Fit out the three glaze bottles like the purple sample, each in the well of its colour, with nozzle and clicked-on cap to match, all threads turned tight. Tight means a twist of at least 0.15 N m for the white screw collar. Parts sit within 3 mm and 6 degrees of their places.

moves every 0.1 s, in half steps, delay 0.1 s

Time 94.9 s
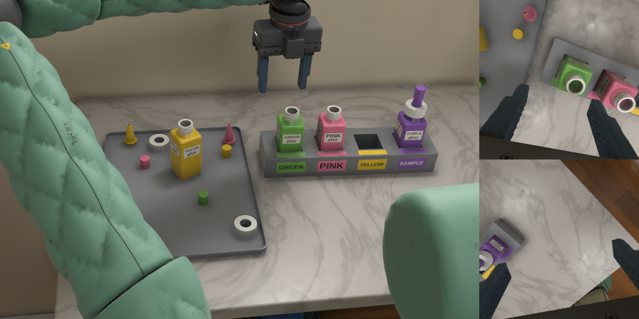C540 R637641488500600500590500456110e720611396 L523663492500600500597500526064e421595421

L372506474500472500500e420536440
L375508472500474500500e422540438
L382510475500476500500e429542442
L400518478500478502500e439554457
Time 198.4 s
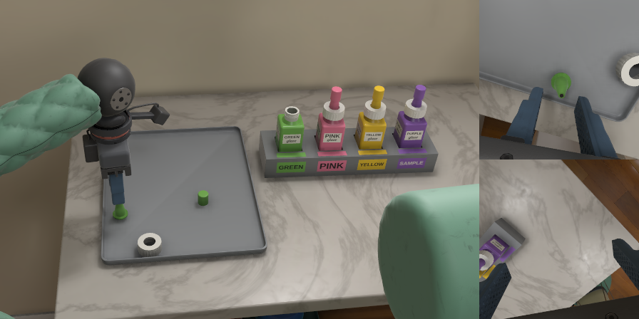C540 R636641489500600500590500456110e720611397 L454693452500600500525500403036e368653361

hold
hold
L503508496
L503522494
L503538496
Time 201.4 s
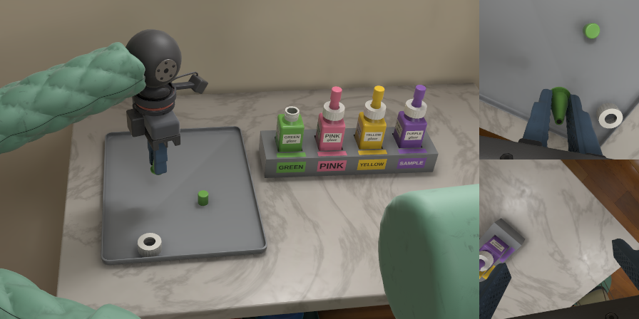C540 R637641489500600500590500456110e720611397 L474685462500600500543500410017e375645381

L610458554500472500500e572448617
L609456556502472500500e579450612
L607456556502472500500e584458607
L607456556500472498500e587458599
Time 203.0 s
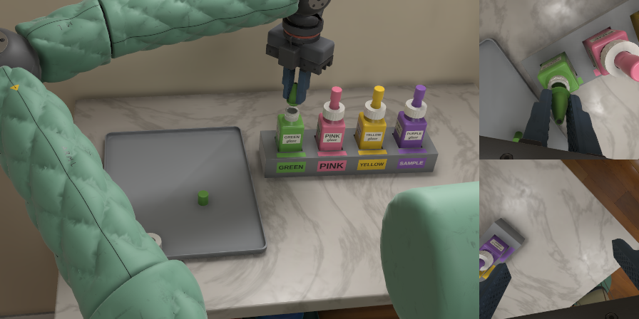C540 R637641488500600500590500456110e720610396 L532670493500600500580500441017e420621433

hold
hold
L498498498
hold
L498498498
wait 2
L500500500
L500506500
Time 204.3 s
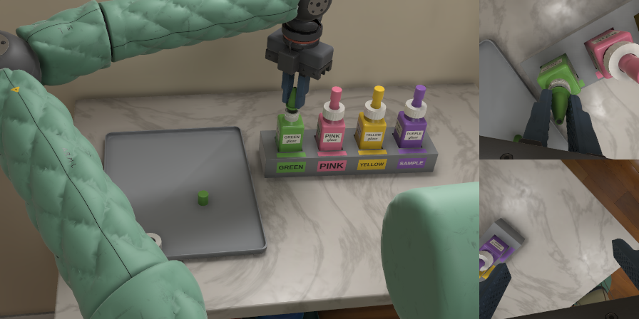C540 R637641489500600500590500456110e720610396 L532673494500600500580500441017e420623434

hold
hold
L500498498500500500539
hold
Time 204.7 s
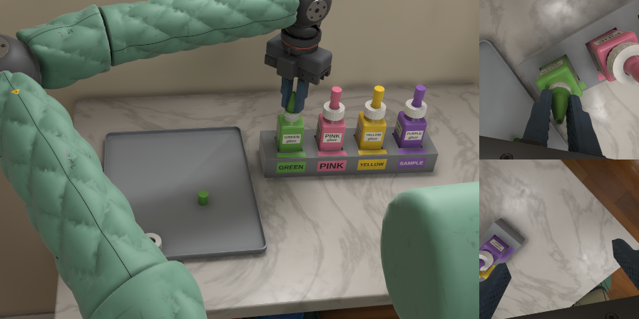C540 R637641489500600500590500456110e720610396 L531675494500600500580500441017e420624434

hold
hold
hold
hold
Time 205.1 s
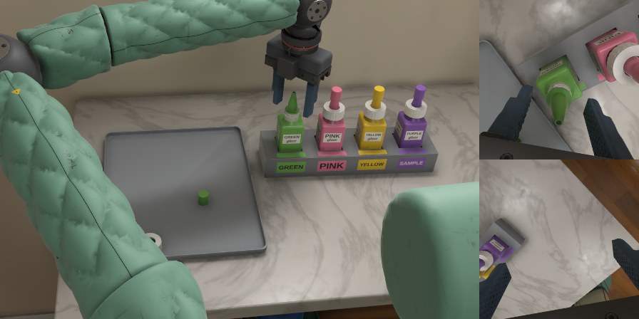C540 R637641489500600500590500456110e720610396 L532675494500600500580500441056e420624434

L498494498
L497480495
L491468489500498500500
L474468472500492500500e482492483
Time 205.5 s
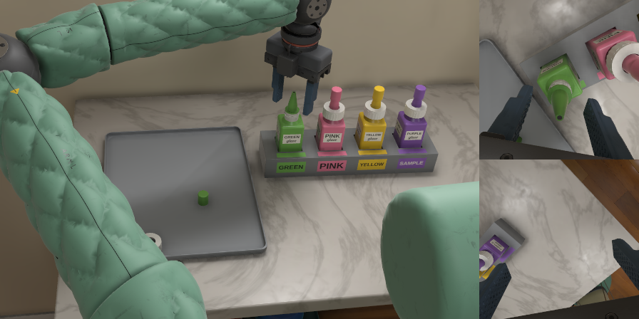C540 R637641489500600500590500456110e720610396 L531673493500600500581500441056e420624434

L450482451500484500500e455498463
L425500427500476500500e429512444
L410516410500470500500e415526429
L404524408500468500500e414532421
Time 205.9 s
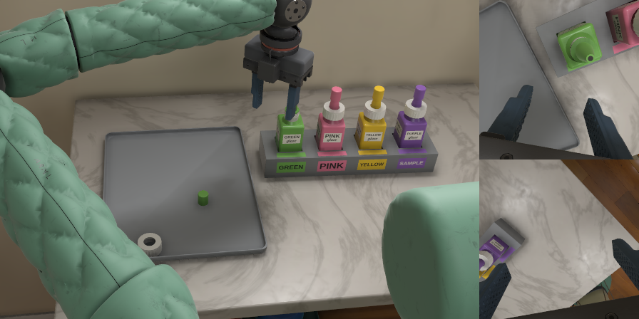C540 R637641488500600500590500456110e720610396 L519671481500600500588500452056e410623425

L404524408500466500500e413536413
L404524406498464500500e418540408
L407526404498462500500e423544402
L407526404498462500500e426548395
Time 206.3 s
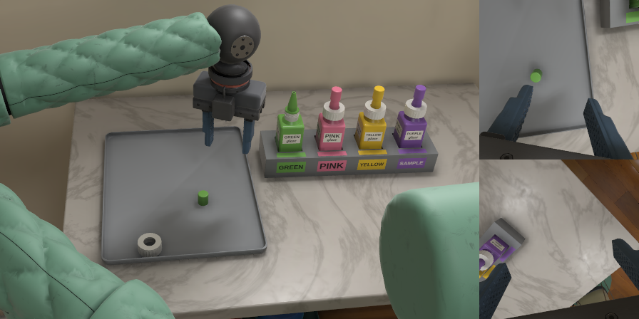C540 R637640488500600500590500456110e720610396 L499677462500600501597500476056e390630405

L405524404498464500500
L404524406498466502500
L412526411500468502500
L431534430500474502500
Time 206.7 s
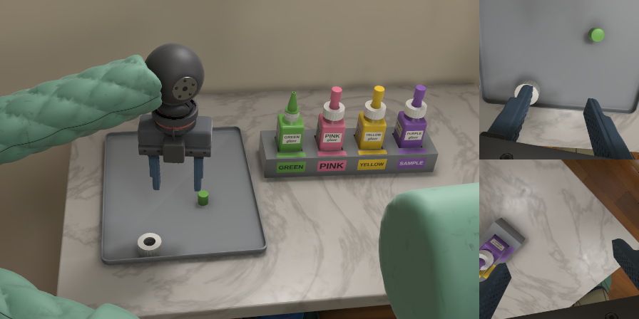C540 R636640488500600500590500456110e720610397 L479682442500600500600500502056e374642378

L451544447498480500500
L474540472498488500500
L491530489
L501516496500498502500
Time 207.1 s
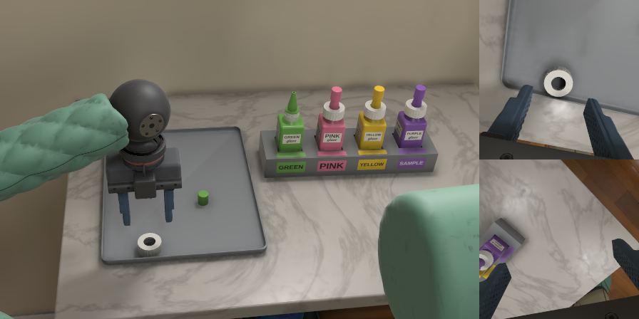C540 R637640488500600500590500456110e720611397 L469691433501600500599499515056e368651360

hold
hold
hold
hold
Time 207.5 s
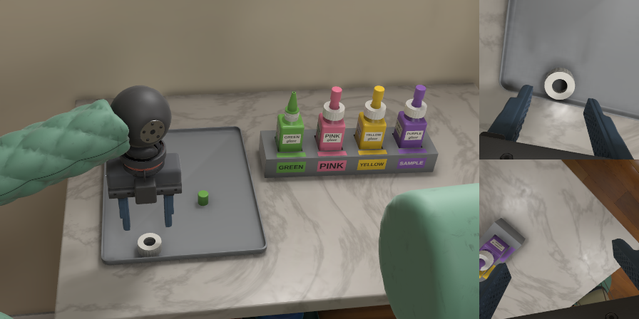C540 R636641489500600500590500456110e720611397 L469693433500600500599500515056e368652360

hold
L504496499
hold
hold
hold
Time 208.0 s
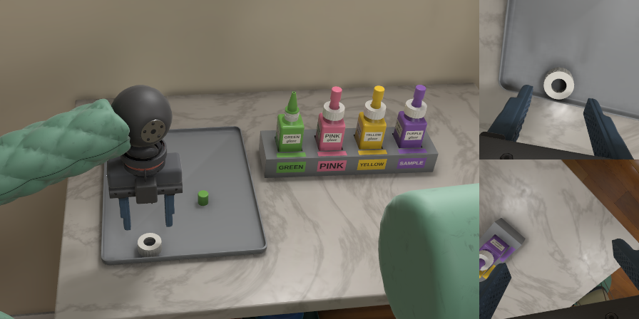C540 R636641489500600500590500456110e720611397 L470693433500600500599500515056e368652360

L502512498
L502528498
L503546496
L502554498
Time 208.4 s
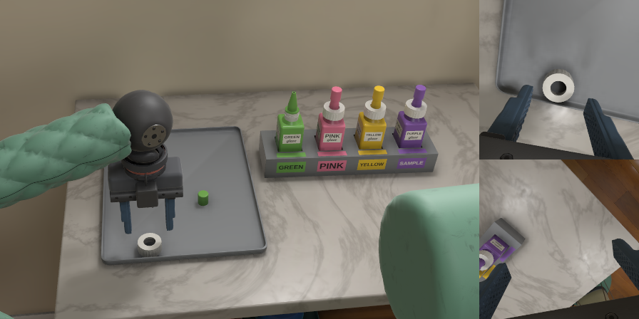C540 R636640489500600500590500456110e720611397 L470696433500600500599500515056e368652360

L500546498
L500530498
L502510498
L502500498
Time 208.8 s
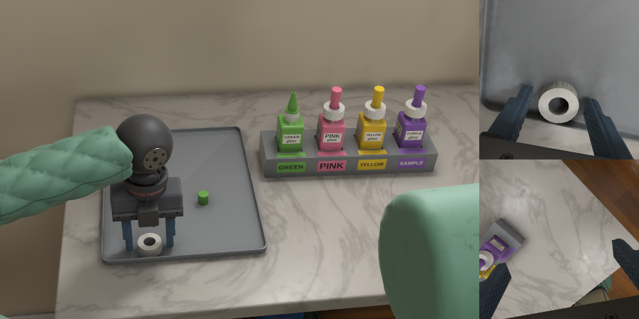C540 R636641489500600500590500456110e720611397 L470706433500600500599500515056e368654359

hold
hold
L502496498500500500478
hold
hold
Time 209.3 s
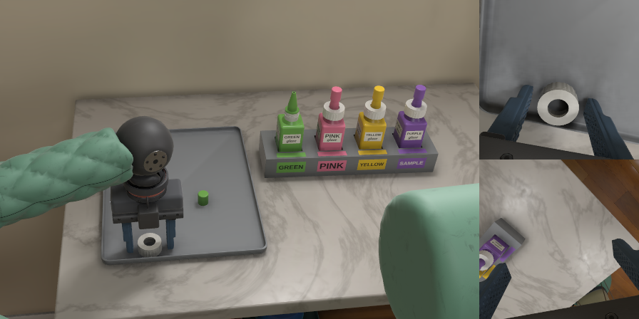C540 R636641489500600500590500456110e720611397 L470706433500600500599500515056e368654359

hold
hold
hold
L502488498500500500494
L502474498
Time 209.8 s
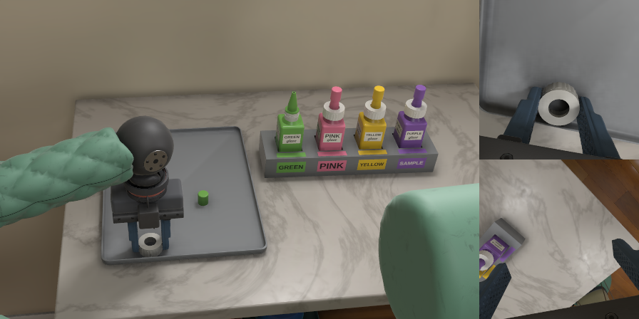C540 R636641489500600500590500456110e720611397 L470706433500600500599500515039e368654359

L509448505500490500500
L524420519500474500500e515468551
L543410538500460500500e525448580
L564416560500450500500
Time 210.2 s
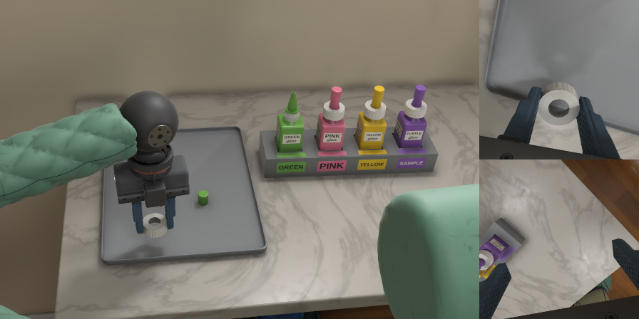C540 R636640488500600500590500456110e720611397 L473694436500600500596500528039e369651363

L580432576500444502500
L588444581500440500500
L589446583502438500500e572434621
L587448583502436500500e577432612
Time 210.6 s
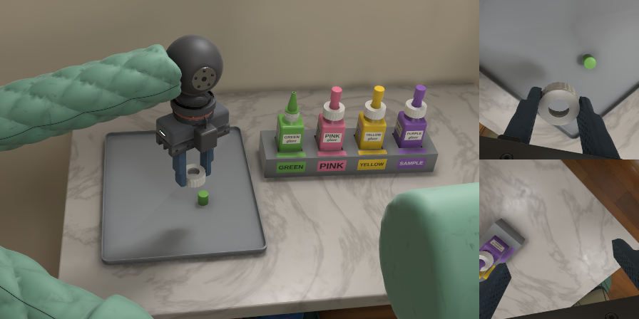C540 R637641489500600500590500456110e720611397 L490680452500600499576501565039e379638387

L588448581502436500500
L590448581502436498500
L588450581502438498500
L587450583502438500500e595446586
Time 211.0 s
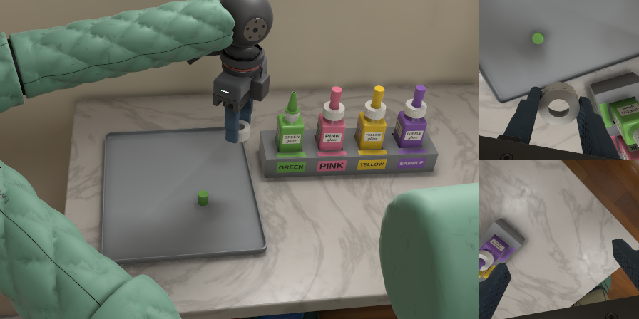C540 R636641489500600500590500456110e720610397 L508670471500600499539501592039e395624409

L584452578502444500500e596448578
L578454574502450500500e591458569
L568464562502458500500e581468558
L550486547502470500500e564484545
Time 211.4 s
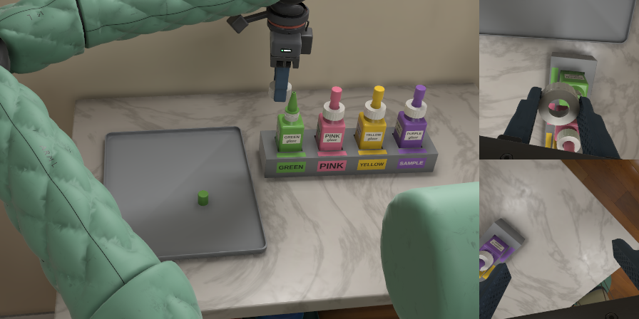C540 R637641489500600500590500456110e720610396 L526660488500600499499501600039e414613424

L530506530502480498500e542498532
L514518514500488498500
L501518504
L498508498
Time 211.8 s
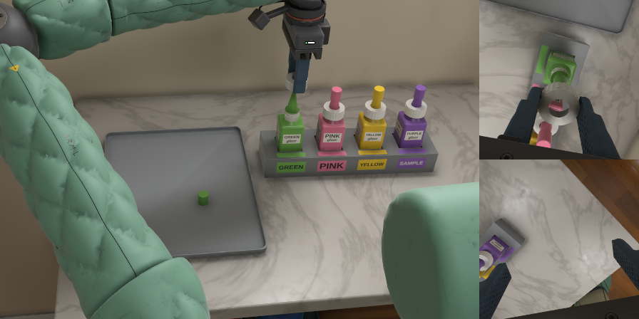C540 R637641489500600500590500456110e720610396 L532662494500600500486500599039e422610430

hold
hold
hold
hold
L498498500
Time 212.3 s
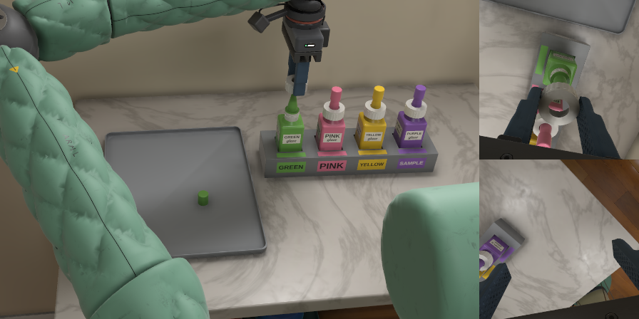C540 R637641488500600500590500456110e720610396 L532663493500600500486500599039e422611430

L496498499
L496498497
hold
hold
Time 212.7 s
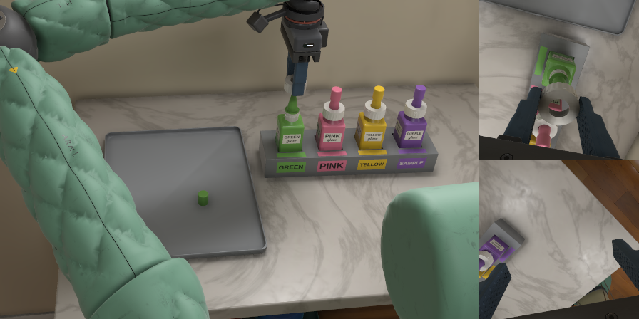C540 R637641489500600500590500456110e720610396 L531663494500600500486500599039e422611430

hold
L498502498
L498508498
L498526498
L500542498
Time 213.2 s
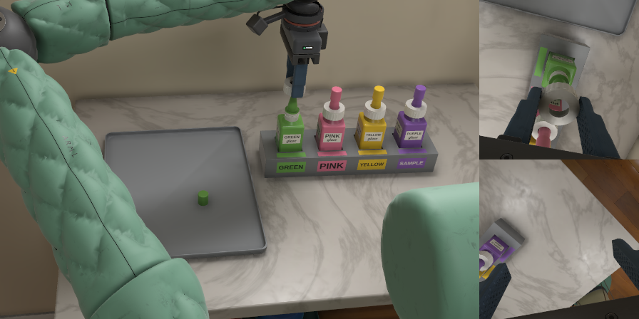C540 R637641489500600500590500456110e720610396 L531665494500600500486500599039e421612430

L500546498
L500540498
L499534496
L498522498500506500500e510510512
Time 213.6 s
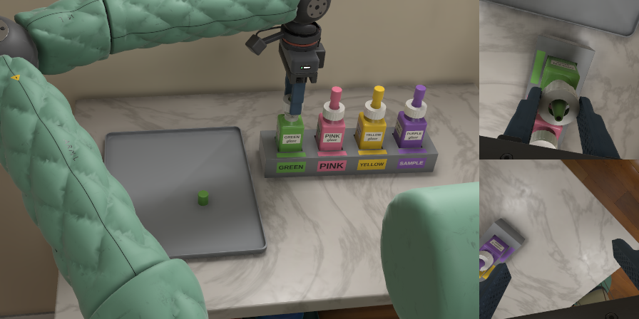C540 R637641489500600500590500456110e720610396 L531675494500600499486501599039e421616431

L500510498500544500500e509512511
L500502498502586500500e506522513
L500502500500606500500
L500502500498608500500e506528515
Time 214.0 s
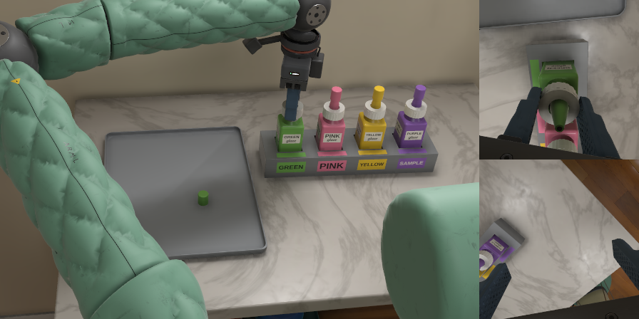C540 R637641488500600500590500456110e720610396 L531677493500600500528500596039e420618432

L500502500500610500500
L500502498500612500500e506526513
L500502498500612500500
L500500498500612500500e506526513
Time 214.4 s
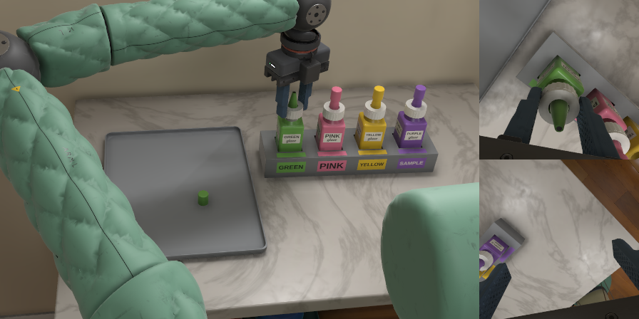C540 R637641489500600500590500456110e720611396 L531677494500600500589500546039e420622433

L500500498500610500500
L500500498500610500500e507520511
L500500498500614500500
L500500498500612500500e507522511
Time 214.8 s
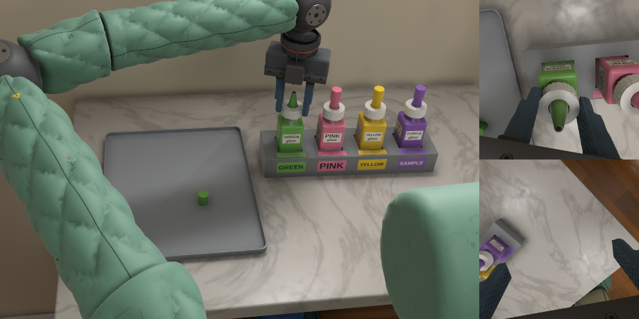C540 R637641489500600500590500456110e720610396 L532677494500600500594500467039e420626434

L500500498500610500500
L500500498500610500500e509520511
L500500498500610500500
L500500498500610500500e509520511
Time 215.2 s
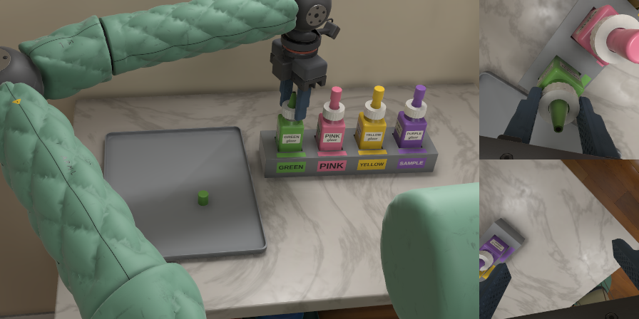C540 R637641489500600500590500456110e720611396 L532677494500600500541500409039e420630435

L498502498500610500500
L498502498500612500500e507518509
L498502498500612500500
L498500498500614500500
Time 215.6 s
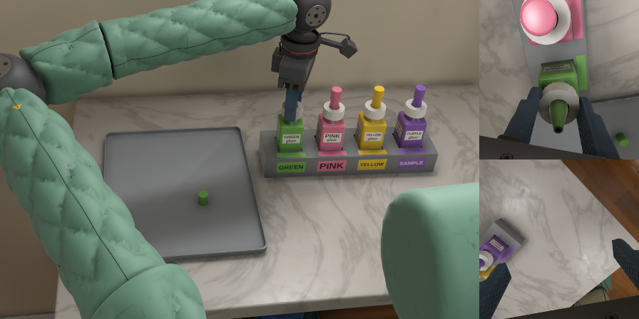C540 R637641488500600500590500456110e720610396 L532677493500600500462500408039e420633436

L498500498500610500500e507520509
L498500498500610500500
L498500498500612500500e507518509
L498500498500612500500
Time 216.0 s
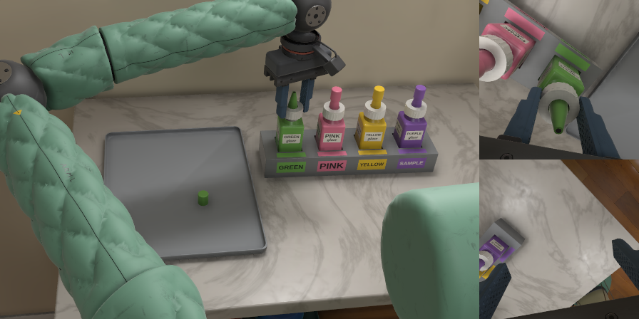C540 R637641489500600500590500456110e720611396 L532677493500600500406500465039e420636436

L498500498500608500500e509518509
L498500498500610500500
L498500498500612500500e505516507
L498500498500610500500
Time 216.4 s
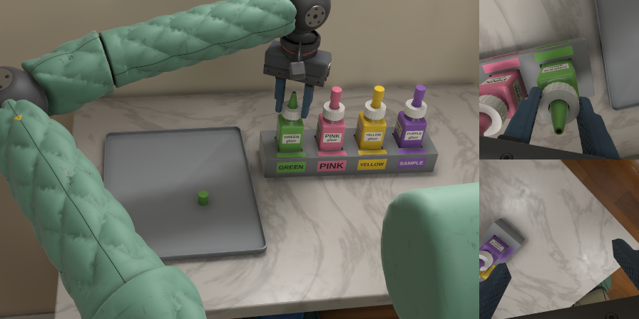C540 R637641489500600500590500456110e720611396 L531677493500600500410500544039e420639437

L498500498500588500500
L500500498500546500500
hold
hold
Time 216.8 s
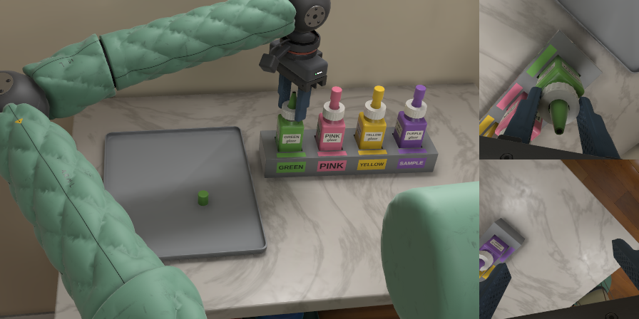C540 R637641489500600500590500456110e720610396 L531677493500600500443500582039e420641437

L500500498500500500510
L500498498500492500500
L500498498500452500500e504496503
L500496498500408500500
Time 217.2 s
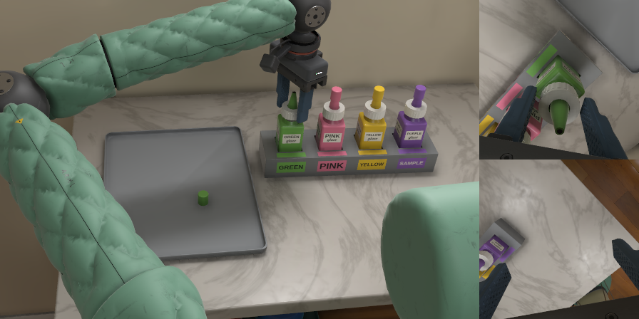C540 R637641489500600500590500456110e720610396 L532678493500600500439500579049e420641438

L498494498500388500500e508486503
L501496496500386500500
L500496498502386500500
L500498498502388500500e506492503
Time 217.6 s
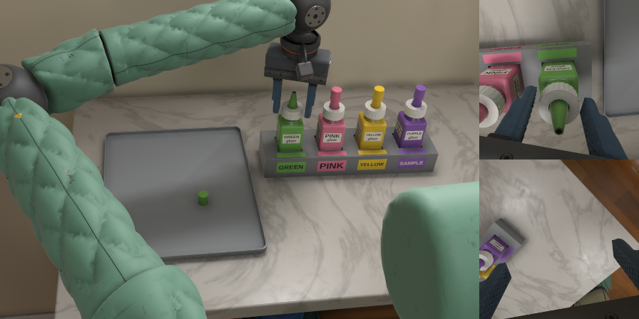C540 R637640488500600500590500456110e720610396 L532677493500600500401500510049e420638437

L500498498500388500500
L500496498500388500500e506490503
L500496498500386500500
L500496498500384500500e506490503
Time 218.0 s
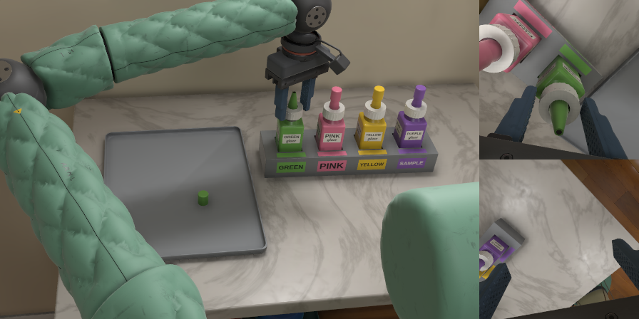C540 R637641489500600500590500456110e720610396 L532677493500600500425500434049e420635436

L500498498500384500500
L500496500500386500500e506490503
L498498500500386500500
L498498498500386500500e508488503
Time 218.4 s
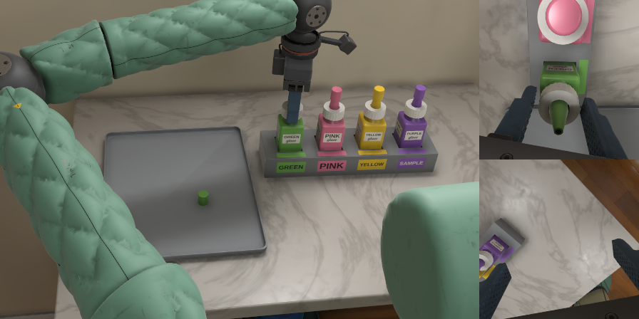C540 R637641489500600500590500456110e720610396 L532677494500600500500500400049e420632436

L500498498500386500500
L500496500500386500500e510486503
L498496500500386500500
L498496498500386500500
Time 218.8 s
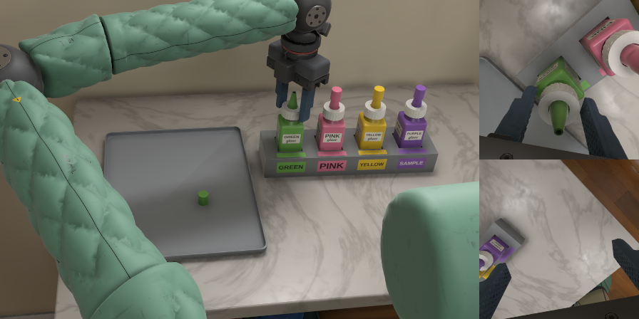C540 R637641489500600500590500456110e720610396 L532677494500600500575500434049e420629435

L498498498500386500500e508490503
L498496498500392500500
L500496498502432500500
L500498498500476500500
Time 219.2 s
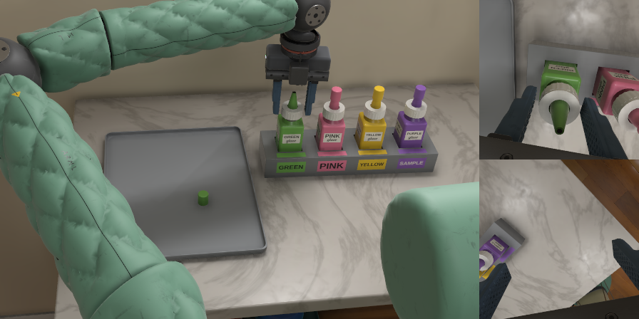C540 R637641489500600500590500456110e720610396 L531677494500600500600500506049e420626434

L500498498500496500500
hold
hold
L498496498500500500485
hold
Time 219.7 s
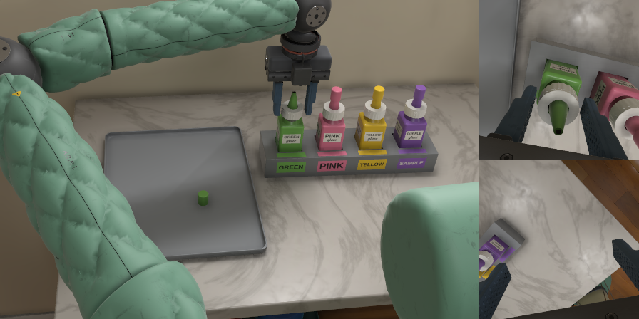C540 R637641489500600500590500456110e720610396 L532678494500600500599500510049e420625434

hold
hold
L500496498500508500500
L500498498500548500493e509508509
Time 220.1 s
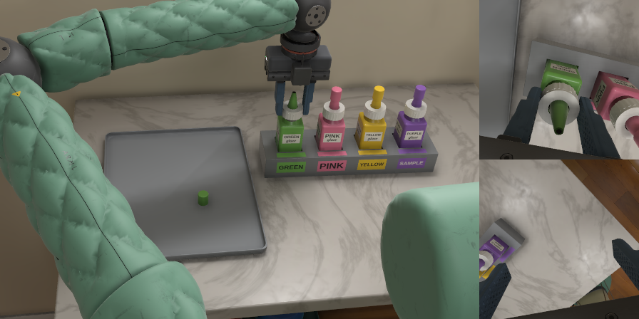C540 R637641489500600500590500456110e720610396 L531678494500600500599500510039e420625434

L500498498500590500504
L500498498500610500500e507522511
L500498498500614500500
L500498498500610500500e507522511
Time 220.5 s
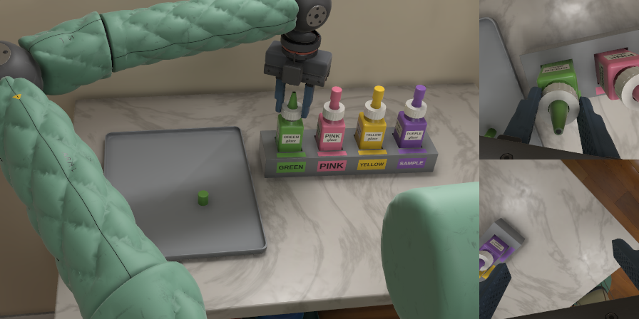C540 R637641488500600500590500456110e720610396 L532678494500600500590500456039e420628435

L500498498500612500500
L501498496500612498500e507516509
L500500498500612498500
L498498498502612500500
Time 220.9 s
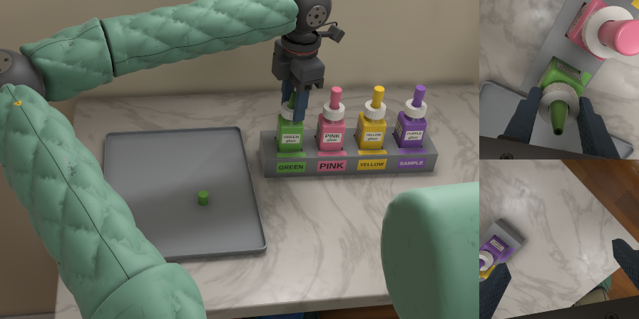C540 R637641489500600500590500456110e720610396 L532678494500600500529500404039e420631435

L498498498502614500500e505522509
L498500498500616500500
L498498498500616500500e509516509
L498498498500616500500
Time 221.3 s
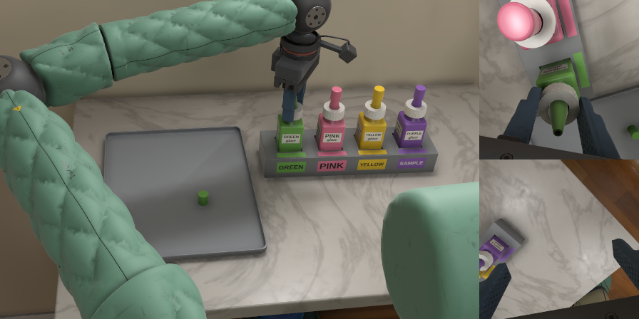C540 R637641489500600500590500456110e720610396 L532678493500600500449500414039e419634436

L498500498502614500500e509516509
L498500498502612500500
L498500498500614500500e509516509
L498498500500614500500
